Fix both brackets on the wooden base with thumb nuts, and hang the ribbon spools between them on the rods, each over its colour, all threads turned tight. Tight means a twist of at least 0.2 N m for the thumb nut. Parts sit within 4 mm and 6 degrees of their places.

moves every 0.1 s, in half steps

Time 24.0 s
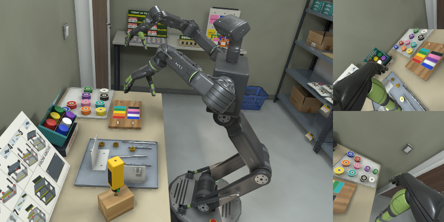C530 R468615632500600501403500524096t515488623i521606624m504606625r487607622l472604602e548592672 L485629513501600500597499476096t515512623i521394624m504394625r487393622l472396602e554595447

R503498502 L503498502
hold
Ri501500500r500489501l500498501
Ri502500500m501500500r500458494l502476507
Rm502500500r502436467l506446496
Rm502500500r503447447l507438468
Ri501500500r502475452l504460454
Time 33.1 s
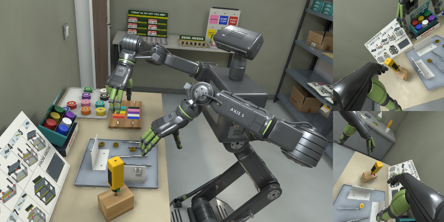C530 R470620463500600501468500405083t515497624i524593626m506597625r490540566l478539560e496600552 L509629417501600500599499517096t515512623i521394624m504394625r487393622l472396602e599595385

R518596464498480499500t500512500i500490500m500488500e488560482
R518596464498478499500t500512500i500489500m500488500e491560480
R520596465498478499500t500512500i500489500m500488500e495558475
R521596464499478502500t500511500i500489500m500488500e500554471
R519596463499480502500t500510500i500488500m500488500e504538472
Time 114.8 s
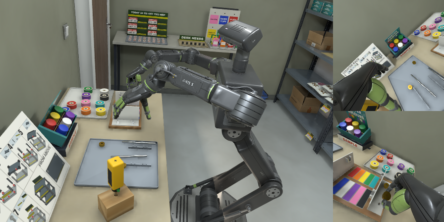C530 R467674606502597475400500493012t515527624i515563625m507545563r490542556l478542551e555632659 L481630463500600500600500492096t515512623i521394624m504394625r487393622l472396602e567587414

R502562501
R503542499
R503518499499498502500
R503504499
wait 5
R503500499
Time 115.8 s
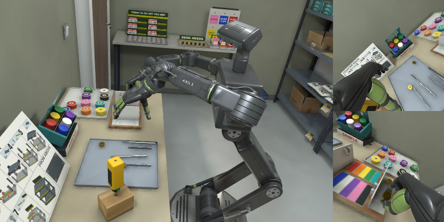C530 R467682606502597475400500492012t515527624i515563625m507545563r490542556l478542551e556636659 L481630463500600500600500492096t515512623i521394624m504394625r487393622l472396602e567587414

R506502499
R507506497
R509506497
R509506497e503494502
R508506498
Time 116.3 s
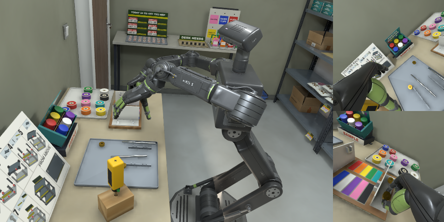C530 R469684605502597475400500492012t515527624i515563625m507545563r490542556l478542551e557636660 L481630463500600500600500492096t515512623i521394624m504394625r487393622l472396602e567586414

R506508499
R506512499
R503508499
R503508499
R503508499
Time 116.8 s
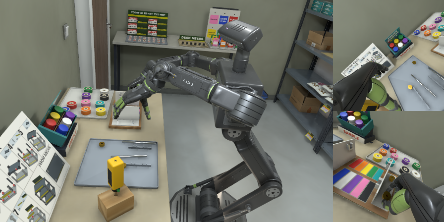C530 R469687605502597475400500492012t515527624i515563625m507545563r490542556l478542551e557637660 L481630463500600500600500492096t515512623i521394624m504394625r487393622l472396602e567586414

R500506500
R500504500
Rt500514497r500501500
R502498501
hold
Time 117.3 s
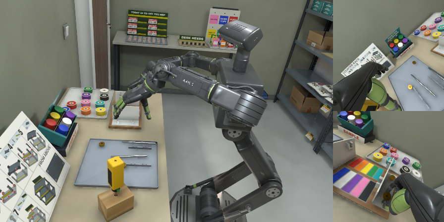C530 R469688605502597475400500492013t515526624i515562625m507545563r490543556l478542551e557637659 L482630463500600500600500492096t515512623i521394624m504394625r487393622l472396602e567586414

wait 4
Rt500510498i501492498
Rt500502500i500498500
Rt500498500i500502500
Rt500496500i500503500
Ri500503500
hold
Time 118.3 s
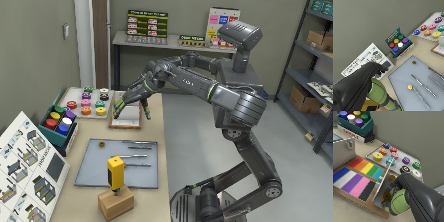C530 R469688605502597475400500492018t515523624i515565626m507545563r490543556l478542551e557637659 L481630463500600500600500492096t515512623i521394624m504394625r487393622l472396602e567586414

Rt500501500i500504500m500499504r500498503l501498502
Rm500499506r500497504l500499502
R509496494t500502500r500498507l500499504
R529496481m499500506l500499503
R540496478m499500505r500499504l501497504
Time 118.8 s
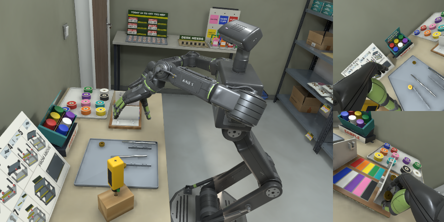C530 R472688603502597475400500492018t515524624i515570626m507544569r490540562l478541555e558637660 L481630463500600500600500492096t515512623i521394624m504394625r487393622l472396602e567586414

R518498502m500499504r500500502l501498503
R497498531i500496499m500500502r500500502l501499503
R498498547i499495499m500500501
R499500549i499492499r500500501
R467500529i499488498
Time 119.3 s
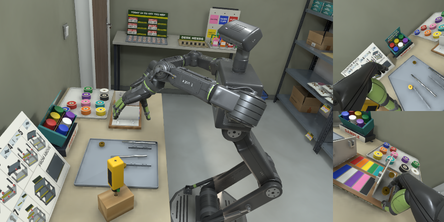C530 R473688608502597475400500492020t515524624i515574626m506544573r490540565l479539558e562636662 L481630462500600500600500492096t515512623i521394624m504394625r487393622l472396602e567586413

R442498501i500490498
R466496476i500499500m500500501l500500501
R501498462i500502501
R504496453t503502500i500503501
R506498454t508504500
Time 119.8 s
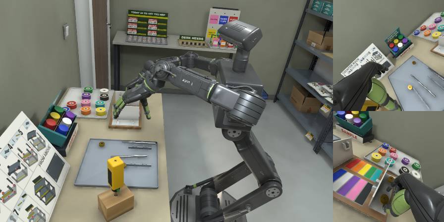C530 R467688604502597475400500492024t508517624i515568625m506543574r490540565l479539559e555638658 L481630463500600500600500492096t515512623i521394624m504394625r487393622l472396602e567586414

R537498472t510509500e515494510
R559500500t507510499
R536498526t501503500r500500501
R505498537t498500500
R500500548t497498500
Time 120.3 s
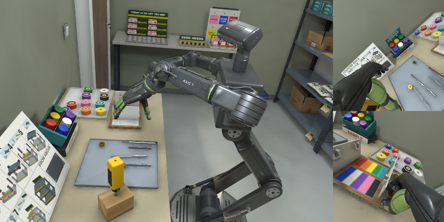C530 R473688603502597474400499491018t517526624i516574626m506544574r490540566l479539559e560637661 L482630462500600500600500492096t515512623i521394624m504394625r487393622l472396602e567586413

R499500549i499494499
R468500527i499490498
R443498499i500491498
R466496476i500499500
R501498462
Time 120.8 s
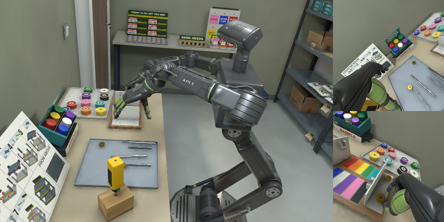C530 R466688608502597475400500492019t512522624i515567625m506543574r490540566l479539560e556638659 L481630463500600500600500492096t515512623i521394624m504394625r487393622l472396602e567586414

R503498454i500502501
R506498454t507504500
R537496472t510510500e515496510
R560498499t507511500e543490525
R536498526t501503500e535490520
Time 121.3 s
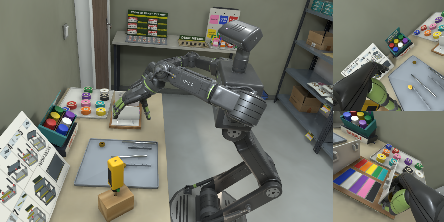C530 R473688601502597475400500492016t517525624i515570626m506543574r490540566l479539560e558637660 L481630462500600500600500492096t515512623i521394624m504394625r487393622l472396602e567586414

R504498538t498499500e513490509
R500500548
R499500549i499495499
R467500526i499490498
R443498499i500491498
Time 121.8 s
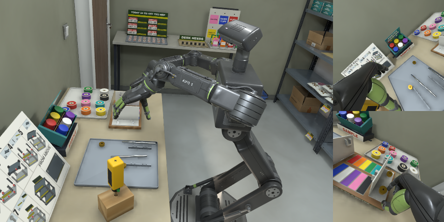C530 R471688610502597475400500492017t515525624i515570625m506543574r490540566l479539560e560636661 L482630463500600500600500492096t515512623i521394624m504394625r487393622l472396602e567586414

R468498477i500498500
R500498464i500501501
R504498453
R506498454t507504500i500501500
R537498472t510510500
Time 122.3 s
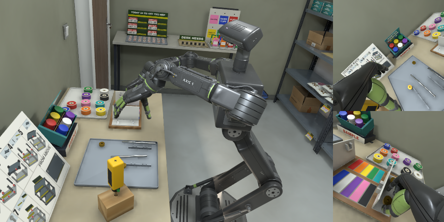C530 R467688602502597475400500492025t512517625i515569626m506543574r490540566l479539560e554638657 L482630463500600500600500492096t515512623i521394624m504394625r487393622l472396602e567586414

R560498499t507511499
R537498524t501503500
R504498538t498499500
R500500548
R499500549i499494499
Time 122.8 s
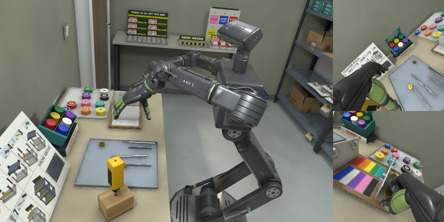C530 R473688606502597475400499492020t516525624i515577626m506544574r490540566l479539560e561637661 L481630462500600500600500492096t515512623i521394624m504394625r487393622l472396602e567586413

R467500526i499490499
R442498501i500491499e450500475
R466496476i500498500e463498481
R501496462i500501500
R504498453
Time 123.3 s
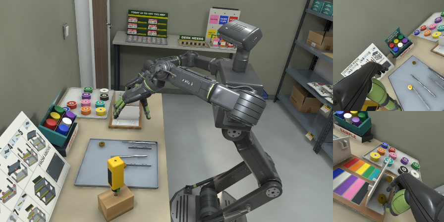C530 R466688607502597475400500493020t508521624i515568625m506543574r490540566l479539560e556637659 L481630463500600500600500492096t515512623i521394624m504394625r487393622l472396602e567586414

R506498454t508504500
R537498472t510510500
R560500499t507511499
R537500524t501503500
R504498538t498499500
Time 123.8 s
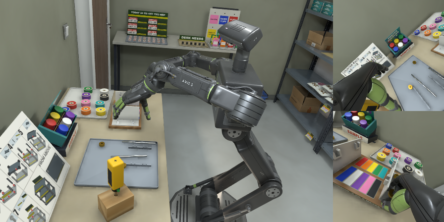C530 R474688602502597475400500492016t518526624i515571626m506544574r490540566l479539560e560637661 L481630462500600500600500492096t515512623i521394624m504394625r487393622l472396602e567586413

R500500548
R500500548i499495499
R467500526i500490499
R442498501i501491499
R468498477i500498500
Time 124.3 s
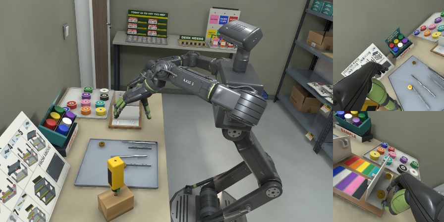C530 R467688609502597474400500492016t515524624i515568625m506543574r490540566l479539560e557637659 L482630463500600500600500492096t515512623i521394624m504394625r487393622l472396602e567586414

R501498462i500501500
R504496453e482496491
R506498454t508504500
R537498472t511509500
R560500499t508511499
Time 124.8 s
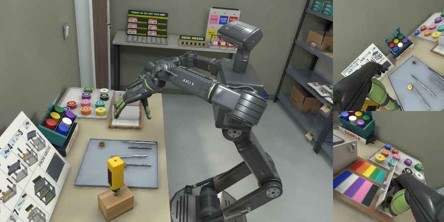C530 R469688600502597475400500492019t515523625i515569625m506544574r490540566l479539560e555637658 L481630463500600500600500492096t515512623i521394624m504394625r487393622l472396602e567586414

R537500524500502500500t501503500
R503496535t498500500
R500498548t497498500
R499500549
R468502527i499490499
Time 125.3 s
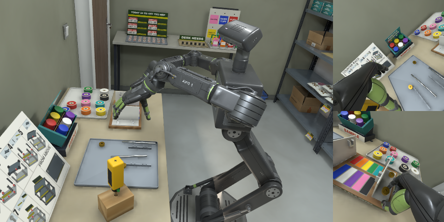C530 R473688608502597475400500493020t516525624i515574626m506544574r490540566l479539560e562636662 L481630462500600500600500492096t515512623i521394624m504394625r487393622l472396602e567586413

R440498504i500491499
R454496494i500498500
Ri500501500
hold
hold
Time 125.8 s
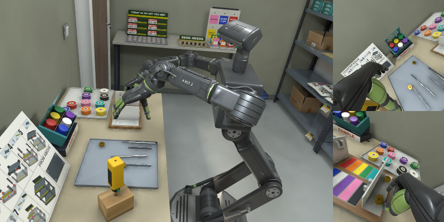C530 R465688609502597475400500493019t514522624i515568625m506544574r490540566l479539560e555637658 L481630463500600500600500492096t515512623i521394624m504394625r487393622l472396602e567586414

R502498501t502503500
hold
R503498495
R512496477t503503500
R517496463
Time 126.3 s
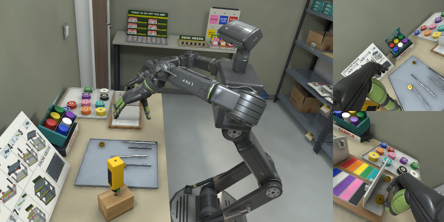C530 R465688608502597475400500493017t510524624i515569625m506544574r490540566l479539560e555637658 L481630463500600500600500492096t515512623i521394624m504394625r487393622l472396602e567586414

R505498451499498502500
R504498450t511502500
R536498466t515509500e513494509
R558498495t510513499
R537498524t501503500
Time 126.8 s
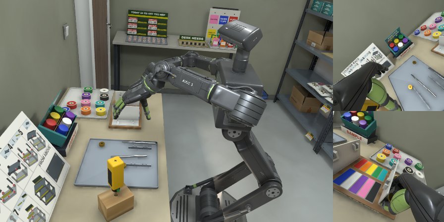C530 R472688600501597475400499492015t519526624i515569625m506544574r490540566l479539560e558636660 L481630462500600500600500492096t515512623i521394624m504394625r487393622l472396602e567586414

R506498539t496499500
R500498548t495497500
R497500548
R467500526i499491499
R443498499i500492499
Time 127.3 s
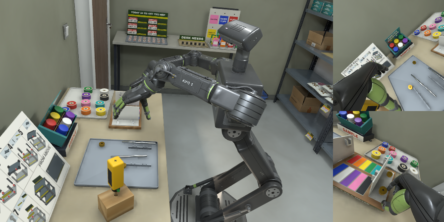C530 R470688610501597475400499492017t515525624i515570626m506543574r490540566l479539560e560636661 L481630463500600500600500492096t515512623i521394624m504394625r487393622l472396602e567586414

R468498477i500498500
R500498464i500501500
R502496453
R504498453t508505500
R538498470t510511500
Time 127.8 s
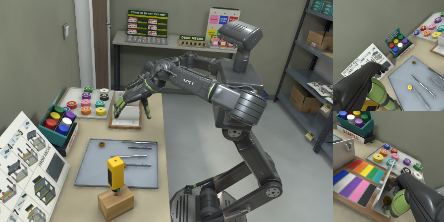C530 R467688602502597475400500492026t511516625i515569625m506544574r490540566l479539560e554638657 L482630463500600500600500492096t515512623i521394624m504394625r487393622l472396602e567586414

R560498499t508513499e543490525
R537498524t501503500e534484522
R502498537t499499500e513490509
R500500548t497497500
R498500547i499495499
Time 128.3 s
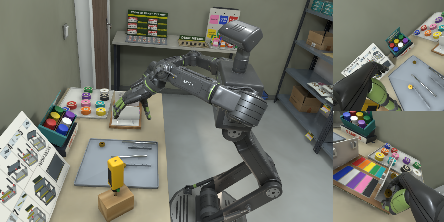C530 R473688606501597475400499492020t516525624i515576626m506544574r490540566l479539560e561635661 L481630462500600500600500492096t515512623i521394624m504394625r487393622l472396602e567586413

R467500526i500491499
R443498499i500493499
R468498477i500499500
R501498462
R504496453t504503500
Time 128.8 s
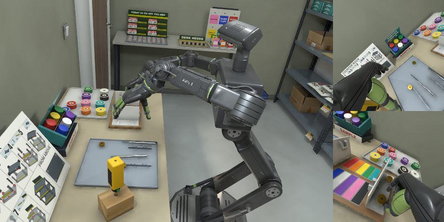C530 R466688607502597475400500492021t508520624i515569625m506543574r490540566l479539560e556637659 L481630463500600500600500492096t515512623i521394624m504394625r487393622l472396602e567586414

R506498454t508505500
R537498472t511510500
R559500498t508512499
R535498523t501503500
R505496537t498500500
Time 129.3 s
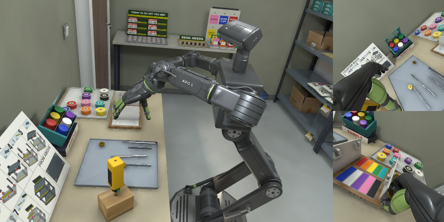C530 R474688602501597475400499492016t518526624i515570626m506543574r490540566l479539560e559637661 L481630462500600500600500492096t515512623i521394624m504394625r487393622l472396602e567586413

R501500546t497498500
R498500547
R467500526i499491499e476494489
R442498501i500492499
R468498477i500498499
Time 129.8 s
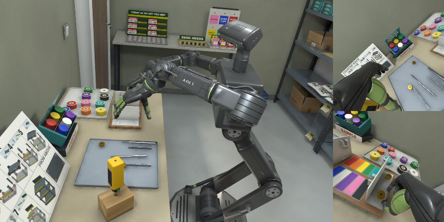C530 R467688609501597474400499492017t515524624i515568625m506543574r490540566l479539560e557636659 L482630463500600500600500492096t515512623i521394624m504394625r487393622l472396602e567586414

R502498463i500501500
R504496453
R505498451t509504501
R538498470t511510500
R559498498t508512499
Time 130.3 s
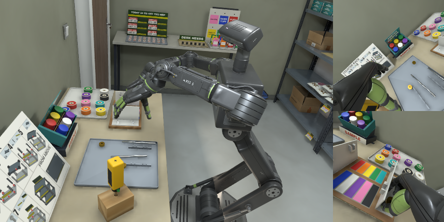C530 R469688600501597475400499492019t515523625i515569625m506544574r490540566l479539560e555637658 L481630463500600500600500492096t515512623i521394624m504394625r487393622l472396602e567586414

R535498523t501503500
R504498538t498499500
R500500548
R498500547i499495499
R468500524i500492499
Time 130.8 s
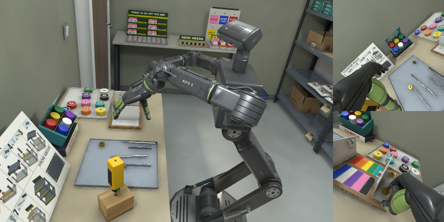C530 R473688608501597475400499492019t516525624i515573626m506543574r490540566l479539560e562636662 L481630462500600500600500492096t515512623i521394624m504394625r487393622l472396602e567586413

R443498499i500494499
R468498477i500499500
R501498462
R503496452e479496489
R498498458t508505500e477496488
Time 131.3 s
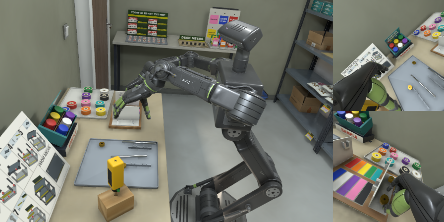C530 R466689604502597475400500492026t507516624i515569625m506543574r490540566l479539560e554637658 L482630463500600500600500492096t515512623i521394624m504394625r487393622l472396602e567586414

R514496490t511511500e507498504
R526498519t508514499
R521498523t504511499
Rt501507499
Rt499505499
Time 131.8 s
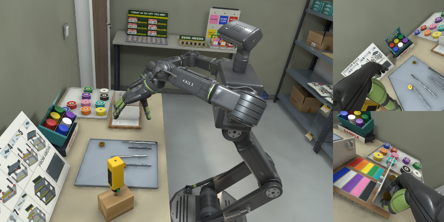C530 R470689605501597475400499492015t520527624i515569625m506543574r490540566l479539560e557636660 L482630463500600500600500492096t515512623i521394624m504394625r487393622l472396602e567586414

Rt497503499
Rt496502499
Rt495502499
R502498501t495501499
Rt495501499
R508498498
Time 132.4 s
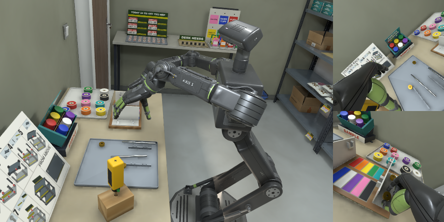C530 R470689605501597475400499492015t515526624i515569625m506543574r490540566l479539560e557636660 L481630463500600500600500492096t515512623i521394624m504394625r487393622l472396602e567586414

R527498484t497501500
R536498481501500498500t499500501
R517498504t501498501
R498498529
R501498546t502498500i500493499
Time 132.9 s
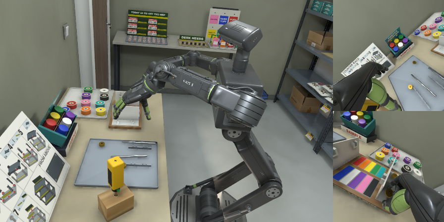C530 R473688605502597475400500492019t514525624i515576626m506544574r490540566l479539560e560636661 L481630462500600500600500492096t515512623i521394624m504394625r487393622l472396602e567586414

R501500546i500491498
R468500527i500489498
R443498499i500492498
R466496476i500500501
R501498462i500502501
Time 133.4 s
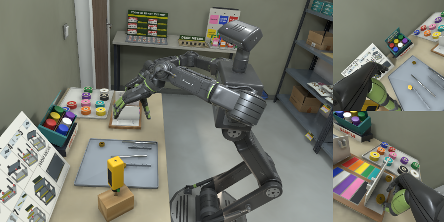C530 R466688608502597476400500492018t510522624i515567625m506543574r490540566l479539560e556637659 L481630463500600500600500492096t515512623i521394624m504394625r487393622l472396602e567586414

R503498454i500503501
R500500460t508503501e483500489
R515498488t512508501e507496504
R527498510t514512500e529490518
R520498517t508512499e524492515
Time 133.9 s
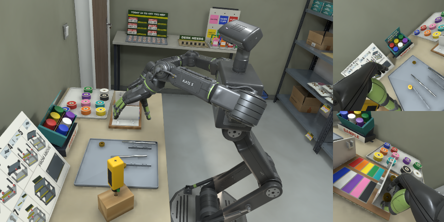C530 R469689604502597475400500492017t518524625i515569625m506544574r490540566l479539560e556636659 L481630462500600500600500492096t515512623i521394624m504394625r487393622l472396602e567586414

R509496508e508496505
Rt499502499e502500501
hold
Rt497500499
Rt497500500
Rt497500500
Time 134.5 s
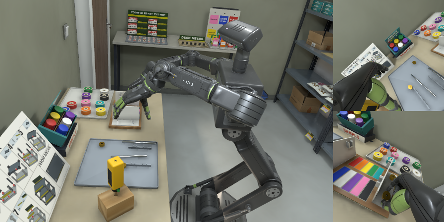C530 R470689605502597475400500492016t516526624i515569625m506544574r490540566l479539560e557635660 L481630463500600500600500492096t515512623i521394624m504394625r487393622l472396602e567586414

Rt497500500
R503498499500498500500t497498500i500502500
R503500499499488502500t499497500
R502500501497480501500
R502498501497476501500
R501496498499478502500
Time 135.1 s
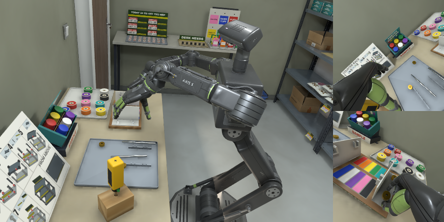C530 R470689605505597475402500480020t514523624i515571625m506544574r490540566l479539560e557636660 L481630463500600500600500492096t515512623i521394624m504394625r487393622l472396602e567586414

hold
hold
R502500501501500498500t501502500i500497500
Rt501505500i500495500
Ri500495500
